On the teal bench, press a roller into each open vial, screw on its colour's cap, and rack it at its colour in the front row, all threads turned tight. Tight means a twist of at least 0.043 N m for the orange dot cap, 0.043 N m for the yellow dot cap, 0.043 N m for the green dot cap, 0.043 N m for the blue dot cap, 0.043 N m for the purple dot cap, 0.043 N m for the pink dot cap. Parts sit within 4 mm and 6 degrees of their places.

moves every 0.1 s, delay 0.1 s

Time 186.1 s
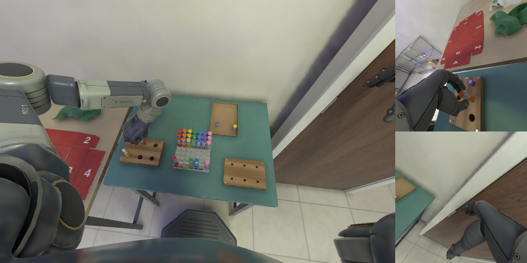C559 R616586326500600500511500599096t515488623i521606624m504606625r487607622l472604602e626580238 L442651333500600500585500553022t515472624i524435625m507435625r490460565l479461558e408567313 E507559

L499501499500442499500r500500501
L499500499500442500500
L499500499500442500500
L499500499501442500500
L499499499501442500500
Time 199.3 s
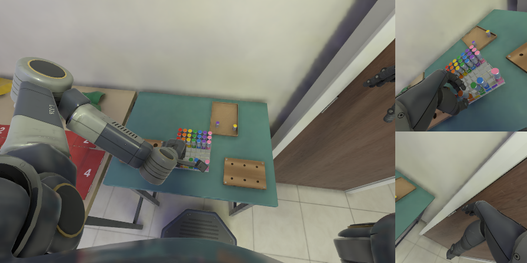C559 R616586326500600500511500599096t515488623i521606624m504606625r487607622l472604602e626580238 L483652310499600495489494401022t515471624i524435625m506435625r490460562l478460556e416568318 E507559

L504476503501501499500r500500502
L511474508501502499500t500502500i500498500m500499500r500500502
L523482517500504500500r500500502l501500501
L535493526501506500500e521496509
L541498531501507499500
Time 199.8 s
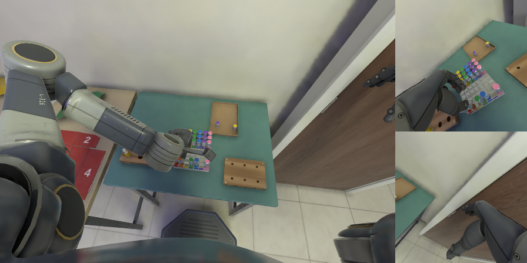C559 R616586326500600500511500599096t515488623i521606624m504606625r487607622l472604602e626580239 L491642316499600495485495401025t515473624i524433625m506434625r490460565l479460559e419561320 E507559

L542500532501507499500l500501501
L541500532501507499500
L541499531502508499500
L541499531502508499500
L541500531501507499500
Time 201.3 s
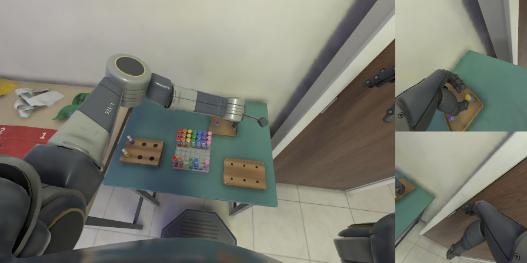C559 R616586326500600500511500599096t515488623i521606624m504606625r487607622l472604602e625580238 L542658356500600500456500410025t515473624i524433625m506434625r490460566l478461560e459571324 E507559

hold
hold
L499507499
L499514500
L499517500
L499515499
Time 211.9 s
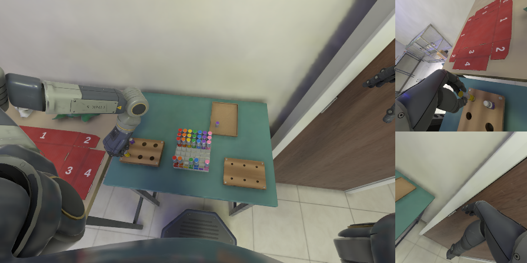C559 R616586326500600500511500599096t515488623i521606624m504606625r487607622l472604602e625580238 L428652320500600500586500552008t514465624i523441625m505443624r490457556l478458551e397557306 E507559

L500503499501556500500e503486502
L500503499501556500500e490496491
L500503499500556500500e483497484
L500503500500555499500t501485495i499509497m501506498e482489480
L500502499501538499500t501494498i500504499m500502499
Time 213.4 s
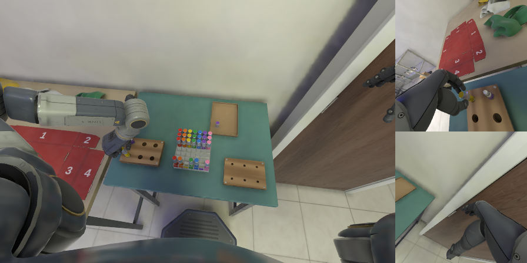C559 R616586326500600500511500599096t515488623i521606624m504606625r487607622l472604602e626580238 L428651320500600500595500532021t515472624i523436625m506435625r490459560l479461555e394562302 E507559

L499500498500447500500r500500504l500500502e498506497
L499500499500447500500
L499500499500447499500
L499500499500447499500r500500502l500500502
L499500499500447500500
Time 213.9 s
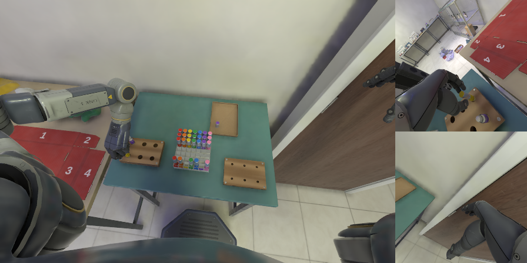C559 R616586326500600500511500599096t515488623i521606624m504606625r487607622l472604602e626580238 L428651320500600500533500594022t515472624i524435625m506434625r490460565l478461557e391570297 E507559

L500500499500447500500
L500499499500447500500l501500501e483516464
L499500498500447500500
L499500498501447500500
L500499499501447500500
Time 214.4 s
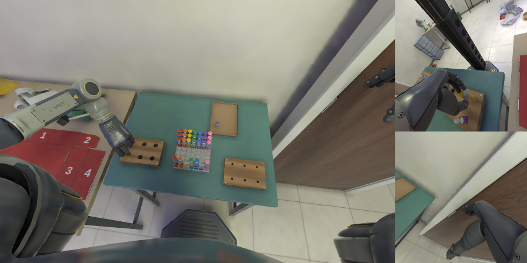C559 R616586326500600500511500599096t515488623i521606624m504606625r487607622l472604602e626580238 L428651320500600500430500571022t515472624i524435625m506434625r491460566l479461559e383577279 E507559

L500499499500447500500
L500500499500447500500
L500500498500447500500t500498500i500501500m500503500
L500500498500446500500t500495500i500504500m500505500e501503446
L500499499500448500500m500505500
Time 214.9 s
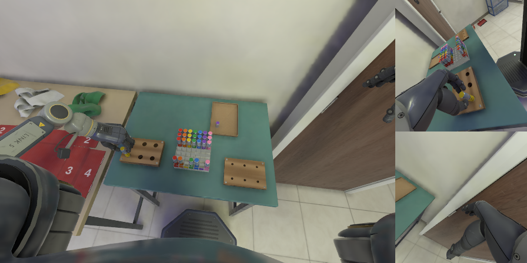C559 R616586326500600500511500599096t515488623i521606624m504606625r487607622l472604602e626580238 L428651320499600500402499479020t515471624i524435625m506436625r491460566l479461559e378581251 E507559

L501498500501465499500t500496500i500504500m500505500e499487476
L500499499501486499500t500496500i500504500m500505500
L497501496504499497500t500501500i500504500m500506500e501496491
L495503492509505493500t500498499i499500500m500502499e501492483
L491504492510519492500t501490497i499503499m500504498r500500498l500500499e502503493
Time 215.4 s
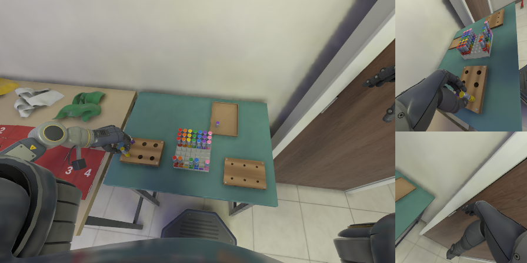C559 R616586326500600500511500599096t515488623i521606624m504606625r487607622l472604602e626580239 L428651320503600504418505443012t515468625i524441625m506443626r491460566l479461559e378577237 E507559

L489503495509537493500t502481494i499505498m500505497r500500497l500500497e501514516
L491502500506549493500t502481493i499510496m500509495e498514544
L492502504503554494500t502485495i498512496r500500497l501500497
L494502507501555496500m499511495r499500497l501499498
L496501508500555498500t501486495l501499498
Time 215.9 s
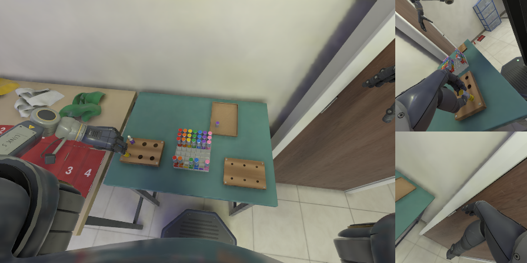C559 R616586326500600500511500599096t515488623i521606624m504606625r487607622l472604602e626580239 L424652319521598507402520506008t516463623i525439625m507441625r491460563l479461556e378581251 E507559

L498501509500555500500i497513495r500500497l500500498
L500501510500555501500
L502501510500555501500t500489495i497515494r500499497l500500498
L503500509500555501500
L505500507500555501500e537481552
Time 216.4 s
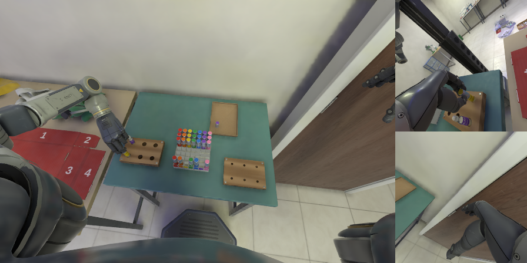C559 R616586326500600500511500599096t515488623i521606624m504606625r487607622l472604602e625580239 L425653323517597484463522590007t516462623i524438625m505442625r490459559l479460553e388577290 E507559

L506500505500555501500t500487496i498513496m500509496r500499498l500499499e537479545
L508500503500555500500
L509500502501554498500
L510500501500554498500t499487496i497515495r499499499l500499499
L510500500500555498500
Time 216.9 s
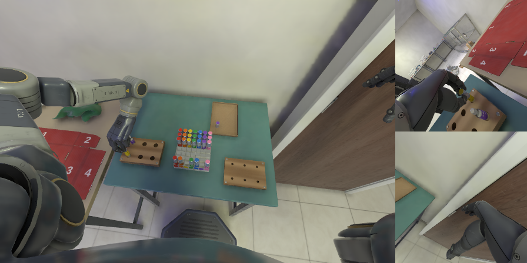C559 R616586326500600500511500599096t515488623i521606624m504606625r487607622l472604602e626580239 L428652324498597476548522585007t516462623i524437626m505442625r490458557l478459552e404567310 E507559

L510500499500555498500
L509500498499555498500t498489496i498517494m500510495r500499499
L508500496499555498500e508488505
L507500495500555497500e503487502
L505499495499555497500t498488496i496518494m500507497e501485500
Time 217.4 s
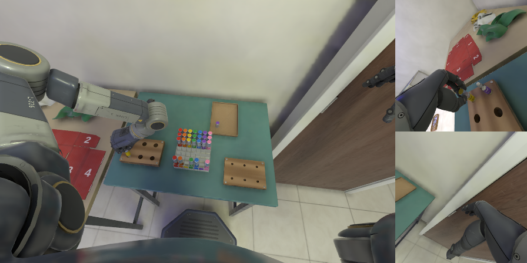C559 R616586326500600500511500599096t515488623i521606624m504606625r487607622l472604602e626580239 L430653322481597486598520504006t516461623i525437626m505445624r490457556l478458551e412559316 E507559

L503499495499555498500t497487495m501504499e494487496
L499498495500541494500m501501500e477487485
L494497496500519487500i497519493m501498501e462485471
L491496498500505485500e455486462
L490496499500501486500t502487496m500499501e459490459
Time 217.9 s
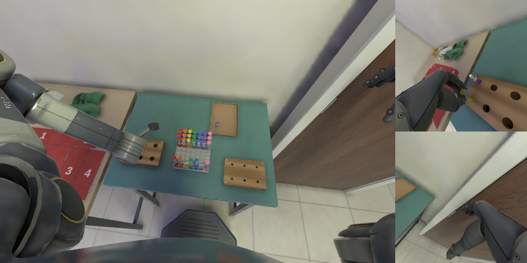C559 R616586326500600500511500599096t515488623i521606624m504606625r487607622l472604602e626580238 L430652320489599500575508434002t512461623i523438626m506449623r490457556l478458551e402551309 E507559

L493497499500501491500t503494498i499507498e473494470
L497498500t504500501i500497501m500501500
L499499500500500499500t503501500i500495501m500499500
Lt502503500i500495500m500497499
Lt501504500i500496500m500495500
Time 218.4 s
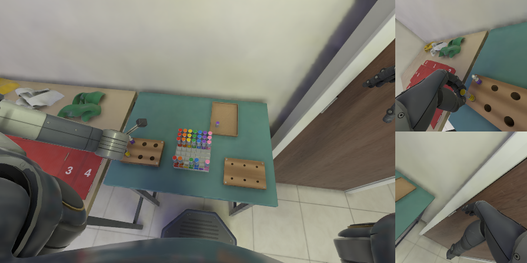C559 R616586326500600500511500599096t515488623i521606624m504606625r487607622l472604602e626580238 L428651320501600499574499433006t512462623i523435627m506449623r490457556l478458551e391548297 E507559

Lt501508500i500495499m500488501r500502502l500501502
Lt502507501i500499500m500489502r500501504l500501503
Lt502506501i500501500m500491502r500503505l501503504
Li500502500r500501506l501501505
Li500502499r500500504
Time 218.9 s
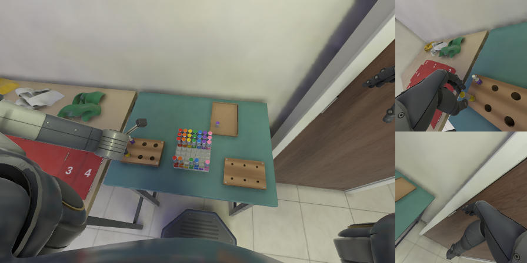C559 R616586326500600500511500599096t515488623i521606624m504606625r487607622l472604602e626580238 L428651320501600499574499433022t514471624i523432626m506436625r490460560l478461554e391548297 E507559

Lm500499500r500500504l500500503
Lm500499500
L500500499r500500502l500500502
hold
Lr500500501
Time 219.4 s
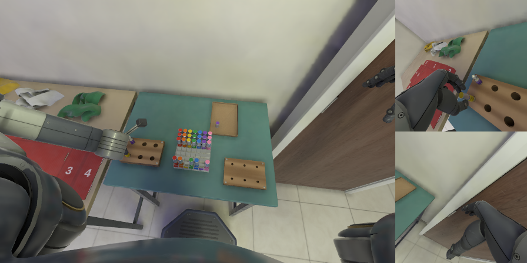C559 R616586326500600500511500599096t515488623i521606624m504606625r487607622l472604602e626580238 L428651320501600499574499433023t514472624i523434625m506434625r490460565l478461559e391548297 E507559

Le496505496
Le488514487
Le484521481
Le483526477
Lt501495500i500504500m500505500e486525478
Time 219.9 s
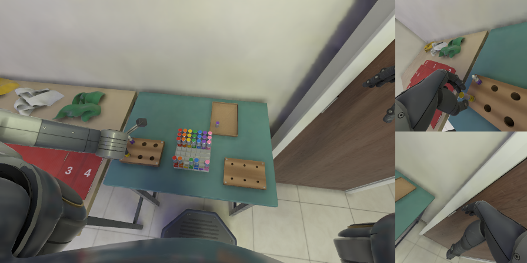C559 R616586326500600500511500599096t515488623i521606624m504606625r487607622l472604602e626580238 L428651320501600499574499433023t514472624i523434625m506434625r490460566l478461559e387553292 E507559

L499502499
L499503499501500501500t500495500i500505500
L500503499t500496500i500505500m500505500
L500502499t500496500i500505500m500505500
L500502499t500501500i500505500m500505500
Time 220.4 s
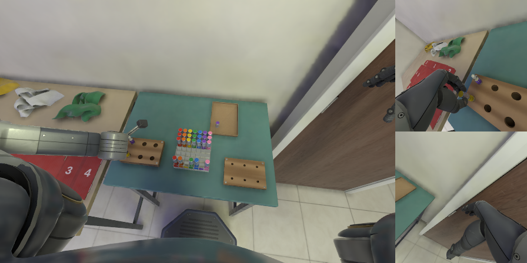C559 R616586326500600500511500599096t515488623i521606624m504606625r487607622l472604602e626580239 L428652320500600500574500433013t515467624i524439625m506439625r490460566l478461559e383561287 E507559

Lt501494498i500502499m500501499
L499501499t502485495i499504498m500503498r500500497l501500498
L499498499t502477492i498506497m500506496
L499490500t502480493i498508497m499508496r500500497l501499497
L500480500i498510496m499509495r500500497e496488495
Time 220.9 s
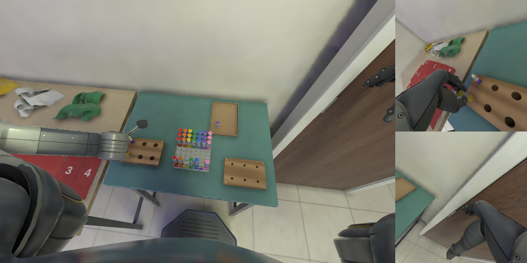C559 R616586326500600500511500599096t515488623i521606624m504606625r487607622l472604602e626580238 L428652320500600500575500433009t515464624i524440625m506441625r490460564l479461558e384561287 E507559

L500469499m499510496r500500497l501500498
L503461498500501500500m500509496r500500497l500500498
L513460499498506500500
L524465500497511500500t501482493r500499497l500500498
L533477500497515500500
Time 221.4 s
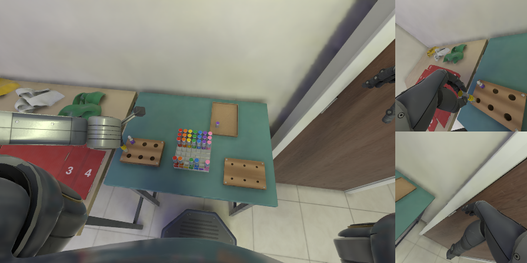C559 R616587326500600500511500599096t515488623i521606624m504606625r487607622l472604602e626581239 L432634321500600498570499429009t515464624i523441625m506441625r490460560l479460554e383549285 E507559

L538489501497517500500r500499497l500499498
L539496501496517499500e519503527
L539499500496517499500e518506526
L539500500496517499500r499499499l500499499e519505526
L539500500496517498500e521504524
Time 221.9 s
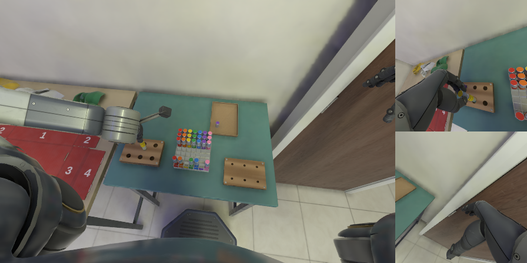C559 R616586326500600500511500599096t515488623i521606624m504606625r487607622l472604602e626580238 L450629321499600492548494412009t515464624i523441625m506441625r490459557l478459552e392546297 E507559

L539500500496517498500e521504522
L538500500496518498500e520504519
L538500501496518498500e519505517
L539499500496517497500e520505516
L539499500496517497500e521502516
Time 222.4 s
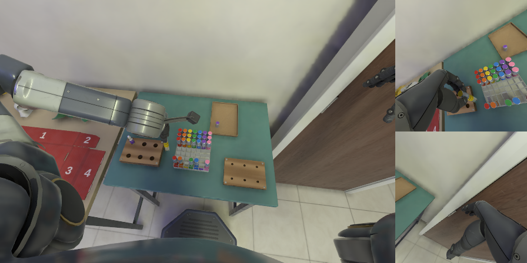C559 R616586326500600500511500599096t515488623i521606624m504606625r487607622l472604602e626580238 L474629321497599484513485402009t515464624i523441625m506441625r490458556l478458551e403548310 E507559

L536499500496516497500e519504513
L529500500497513497500e515505509
L519500499498509498500
L509499500
L502499499500501499500
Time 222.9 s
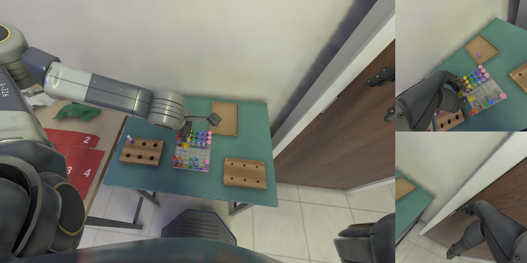C559 R616586326500600500511500599096t515488623i521606624m504606625r487607622l472604602e625580238 L489629322497598479490479403009t515464624i523441625m506441625r490458556l478458551e413549316 E507559

hold
L498500499t500482494r500499499
hold
hold
L498500499
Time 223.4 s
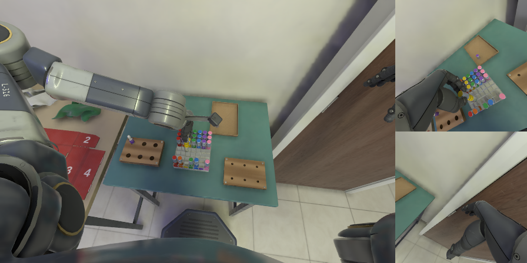C559 R616586326500600500511500599096t515488623i521606624m504606625r487607622l472604602e626580238 L490629322497598479489479403009t514465624i523441625m506441625r490457556l478458551e413550316 E507559

hold
hold
L498501498
L497510496
L497520493
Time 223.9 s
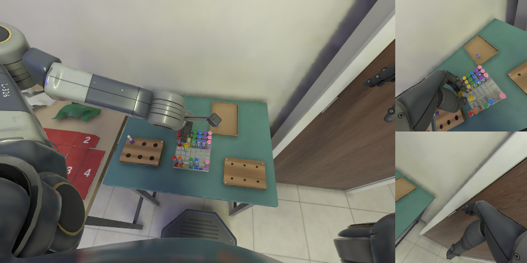C559 R616586326500600500511500599096t515488623i521606624m504606625r487607622l472604602e626580238 L489629322497598479489479403009t514465624i523441625m506441625r490457556l478458551e413550316 E507559

L497524490
L497523487
L498517487
L498511488
L498507491
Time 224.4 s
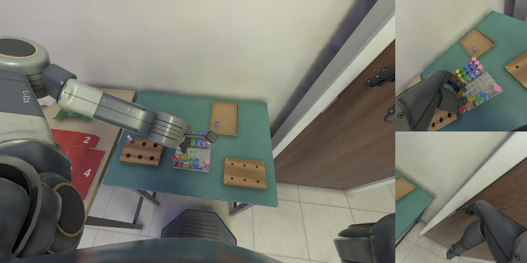C559 R616586326500600500511500599096t515488623i521606624m504606625r487607622l472604602e626580238 L488641316497598479489479403009t514465624i523441625m506441625r490457556l478458551e414557317 E507559

L498505494
L499504497
L499504499
L499503501
L499502501
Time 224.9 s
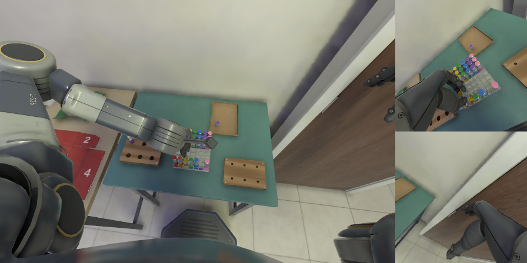C559 R616586326500600500511500599096t515488623i521606624m504606625r487607622l472604602e626580238 L488644314497598479489479403009t514465624i523441625m506441625r490457556l478458551e415560318 E507559

L499502499503500500500
L498502496506500499500
L498503492509500499500
L498503490510500499500
L499502493507500499500
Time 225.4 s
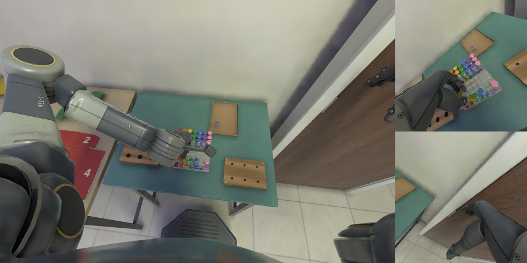C559 R616586326500600500511500599096t515488623i521606624m504606625r487607622l472604602e626580238 L488645313498599489489489401009t514465624i523441625m506441625r490457556l478458551e417562319 E507559

hold
hold
hold
L499506496501500500500
L499512493502500499500
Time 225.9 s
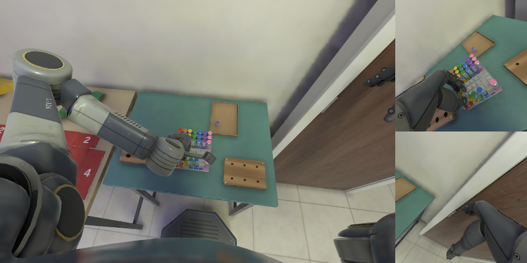C559 R616586326500600500511500599096t515488623i521606624m504606625r487607622l472604602e626580238 L488646312499600493489493401009t514465624i523441625m506441625r490457556l478458551e419565319 E507559

L499514493
L499513495e501513498
L499510497
L499506498t502486495i499507498m500507497
Lt501495498i500502499m500502499
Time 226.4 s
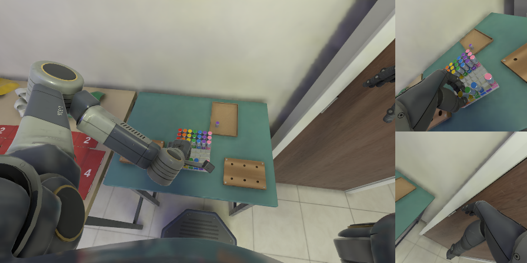C559 R616586326500600500511500599096t515488623i521606624m504606625r487607622l472604602e625580238 L488653310500600495489495401009t514465624i523441625m506441625r490457556l478458551e420572319 E507559

Lt500501500i500499500m500499500
L499500499t500502500i500498500m500498500
L499499499t500503500i500497500m500497500
Lt500504500i500496500m500496500
Lm500496500
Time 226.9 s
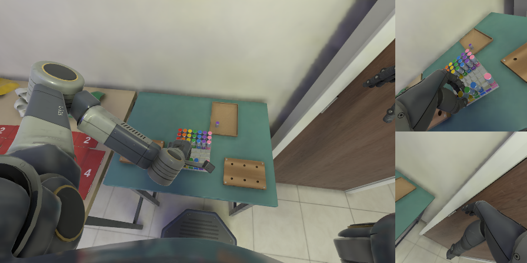C559 R616586326500600500511500599096t515488623i521606624m504606625r487607622l472604602e625580238 L488653310500600495489495401015t514468624i524438625m506438625r490457556l478458551e421572319 E507559

Lt500503500r500501504l501502502
Ll500501503
L499498500r500502507l501502505
L499491500r500501504l500500504
L499484500i500499500l500500502
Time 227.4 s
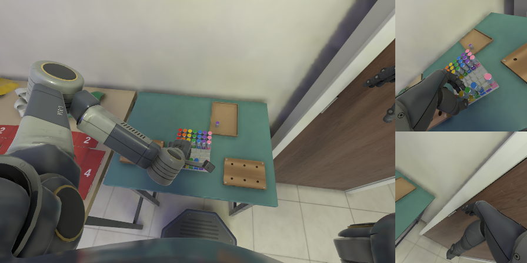C559 R616586326500600500511500599096t515488623i521606624m504606625r487607622l472604602e625580238 L488652310500600495489495401021t514472624i524436625m506435625r490459561l478460555e421571319 E507559

L502477503r500500502l500500502
L506474509501501500500t501502500i500498500m500498500r500500502
L515482522501503500500r500500502
L523493535501505500500r500500502l501500501
L528498541501505500500e509493505
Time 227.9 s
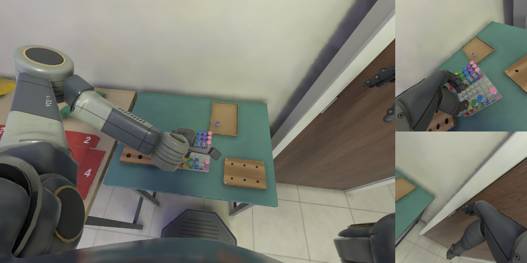C559 R616586326500600500511500599096t515488623i521606624m504606625r487607622l472604602e626580239 L493642318499600496486496401025t515473624i524434625m506433625r490459564l478460558e421563321 E507559

L528499542501505499500
L528500542502505499500l500501501
L528501542502505499500
L527507541502505499500
L526515540502505499500
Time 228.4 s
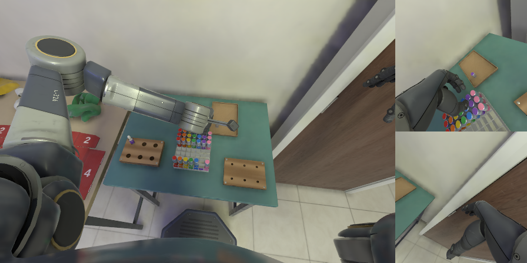C559 R616586326500600500511500599096t515488623i521606624m504606625r487607622l472604602e625580238 L507642339499600497477497403025t515473624i524433625m506433625r490460566l478461559e429560323 E507559

L524525537501505499500
L522530534502504500500
L516527525502503500500
L510520516
L503511507
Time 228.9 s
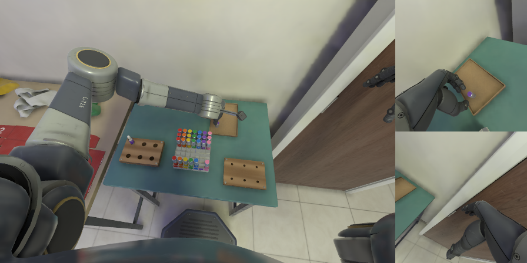C559 R616586326500600500511500599096t515488623i521606624m504606625r487607622l472604602e625580238 L521655359499600500469499405025t515473624i524433625m506433625r490460566l478461559e441568325 E507559

L500504501
hold
hold
L499507499
L500514499
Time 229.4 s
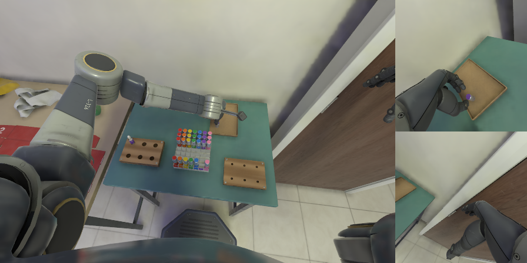C559 R616586326500600500511500599096t515488623i521606624m504606625r487607622l472604602e625580238 L522658361500600500469500405025t515473624i524433625m506433625r490460566l478461559e443570325 E507559

L500517499
L499515500
L499511499
L499505499t500496500i500502500m500503500
L499503499i500503500m500504500
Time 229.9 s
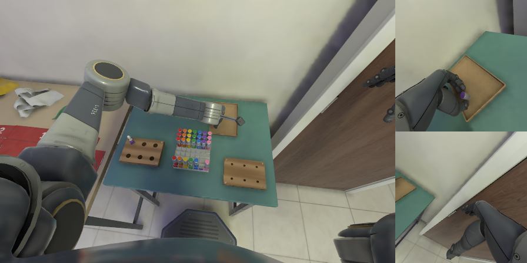C559 R616586326500600500511500599096t515488623i521606624m504606625r487607622l472604602e625580238 L522665361500600500469500405025t515473624i524433625m506433625r490460566l478461559e445575324 E507559

Lt500496500
Lt500496500i500503500m500504500
Lt500496500i500503500m500504500
Lt500496500i500503500m500504500
Lt500496500i500504500m500504500
